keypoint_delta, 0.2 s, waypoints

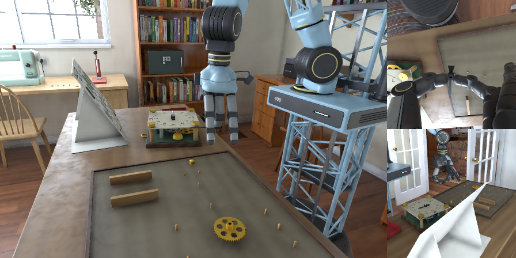R 66 265 685, -2 100 1, 11 2 -99, 8, tips 0 -18 158, 30 115 165, 0 13 160, -30 115 165. Base. Camera 396, 1 38 93, 100 -2 0

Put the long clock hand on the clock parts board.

R516539473507500488506499504t500503498i500500500m500496498r500500500 B500500500
